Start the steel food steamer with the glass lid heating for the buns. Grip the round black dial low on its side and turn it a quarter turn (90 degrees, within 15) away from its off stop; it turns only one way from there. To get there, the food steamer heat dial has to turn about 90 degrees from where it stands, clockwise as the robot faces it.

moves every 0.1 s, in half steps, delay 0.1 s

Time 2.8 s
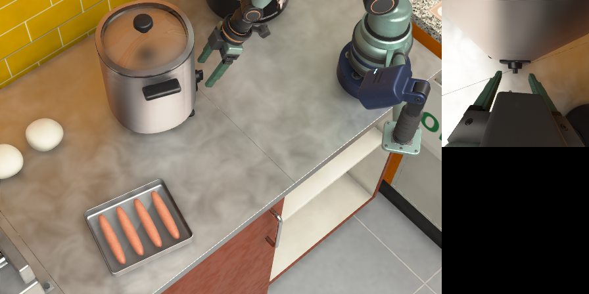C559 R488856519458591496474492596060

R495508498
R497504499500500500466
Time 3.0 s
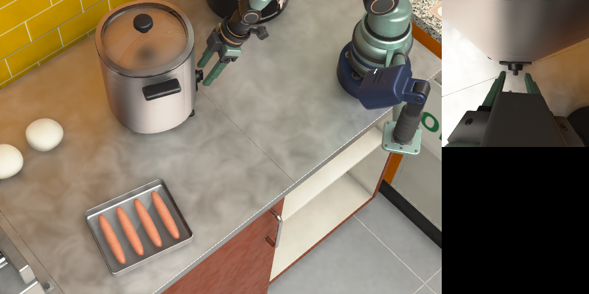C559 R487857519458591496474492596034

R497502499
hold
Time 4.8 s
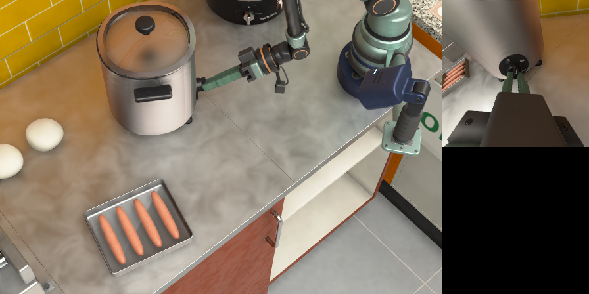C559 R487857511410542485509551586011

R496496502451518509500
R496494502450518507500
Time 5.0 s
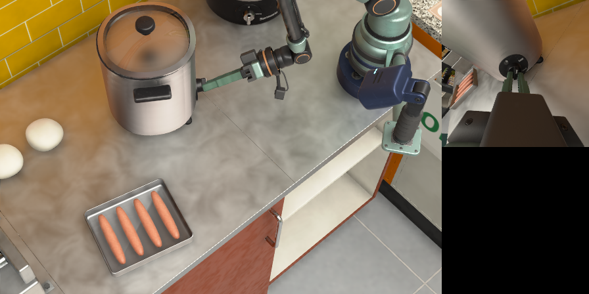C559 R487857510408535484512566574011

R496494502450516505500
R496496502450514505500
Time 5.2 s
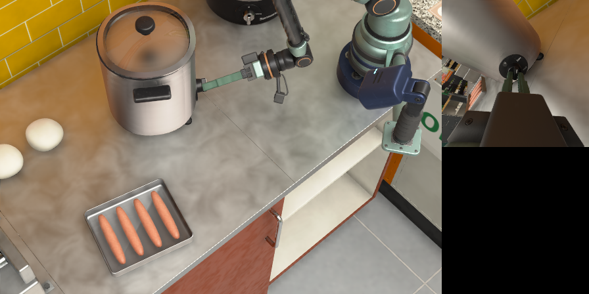C559 R487857510406530483514579560011

R496496502449514503500
R495496504449512503500
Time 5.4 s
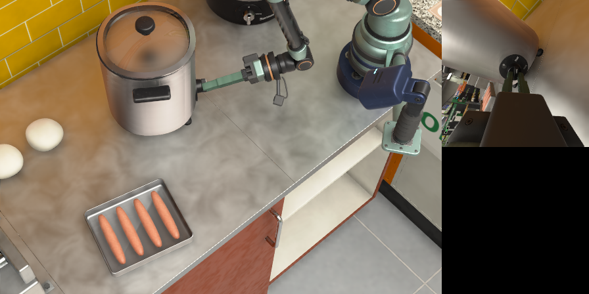C559 R487857509405525482515589543010

R495496504454510501500
R495496504461508500500
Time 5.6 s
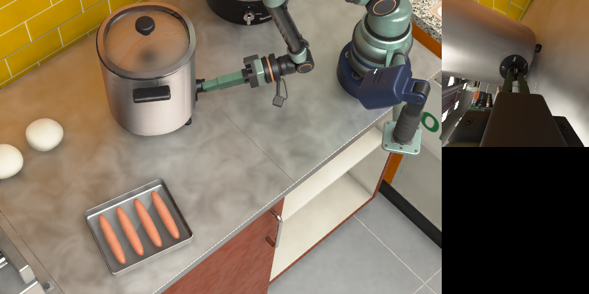C559 R487856509404520482515596525010

R495496502468506501500
R495498502477504502500
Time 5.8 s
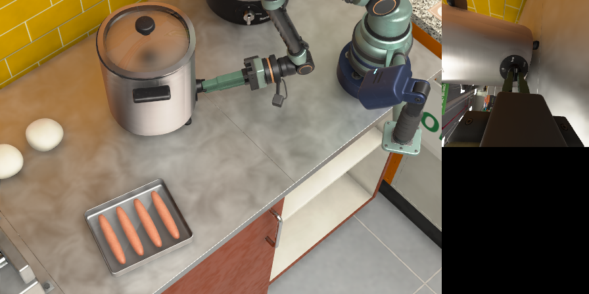C559 R487856509403517482516598511010

R496498502489502500500
R496498502497502499500
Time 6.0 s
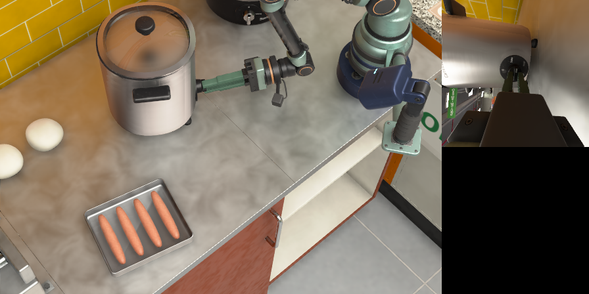C559 R487856509403515482515599503010

hold
hold
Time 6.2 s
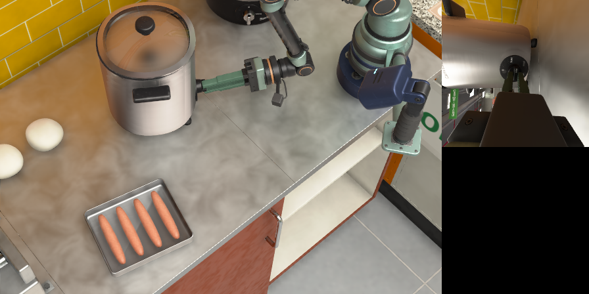C559 R487856509403516482515599503010

R496498502500500500513
hold
hold
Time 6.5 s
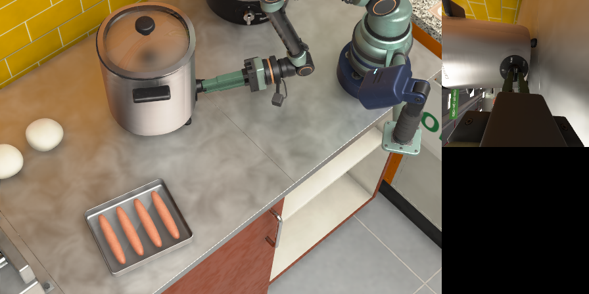C559 R487856509403515482515599502015

R497500503
R503500503502500499513
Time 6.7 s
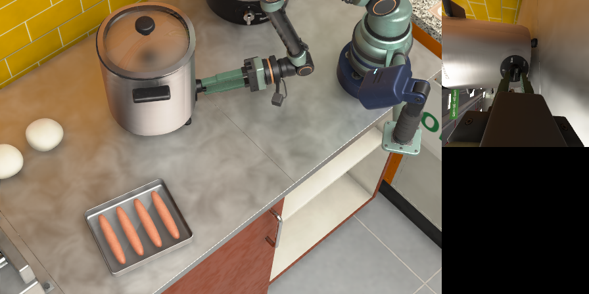C559 R487856509403515482515599502023

R517498503502500495500
R534496498504498489512
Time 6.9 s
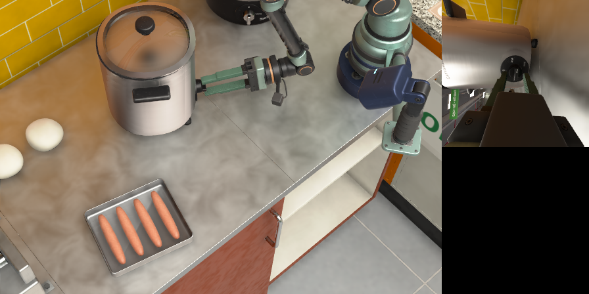C559 R487856509403516482516599502036

R546494486503494488500
R543496474502490490512
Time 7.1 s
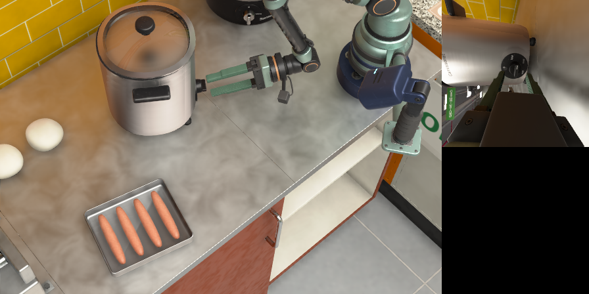C559 R492855509404520481520598504048

R527498468502490495500
R514500474501492497500
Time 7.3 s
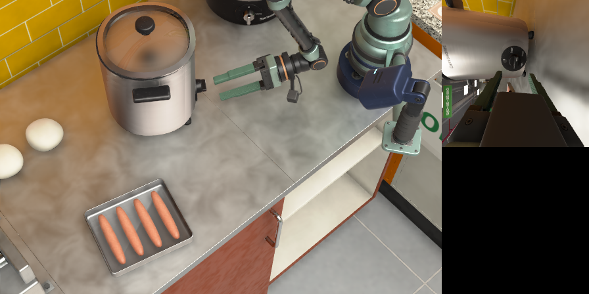C559 R496855506406524477523597505060

R505500487
R502500495500498500500
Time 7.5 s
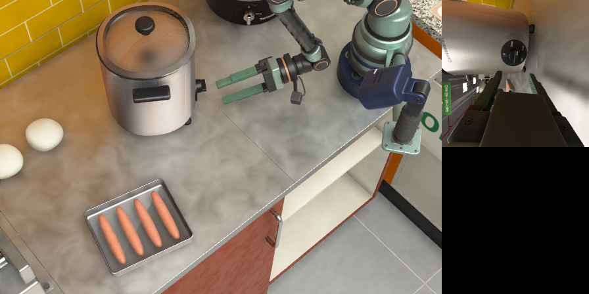C559 R497855503406524475524597506060

hold
hold
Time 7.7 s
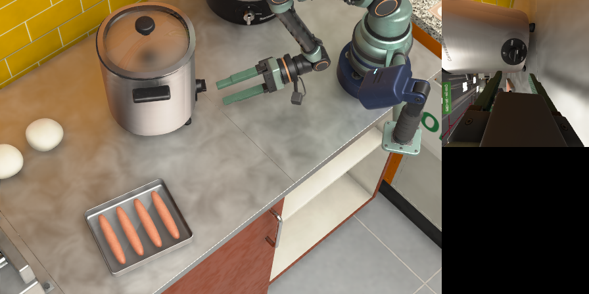C559 R497855503406524475524597506060

hold
hold
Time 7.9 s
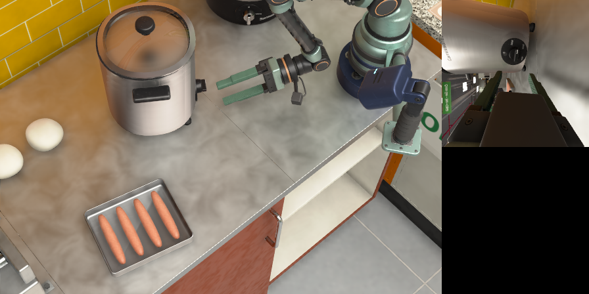C559 R497855503406524475524597506060

hold
hold
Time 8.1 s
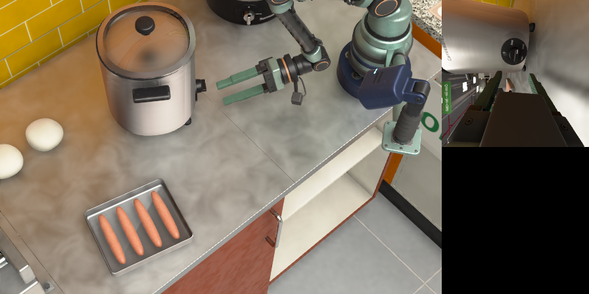C559 R497855503406524475524597506060

hold
hold
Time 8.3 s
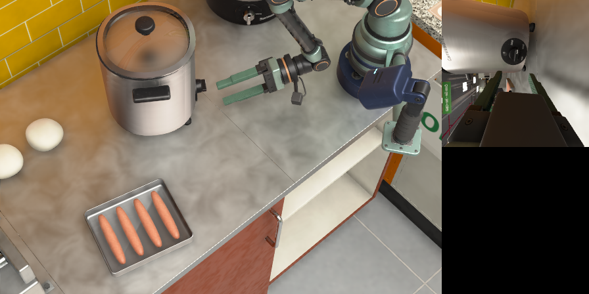C559 R497855503406524475524597506060

hold
hold
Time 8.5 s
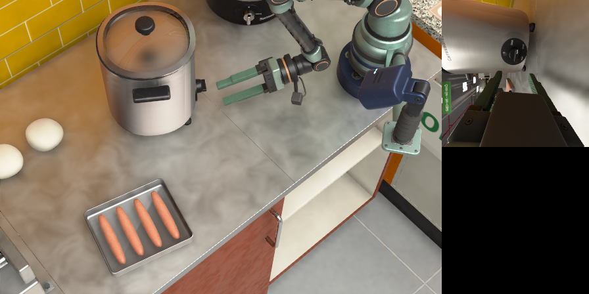C559 R497855503406524475524597506060

done
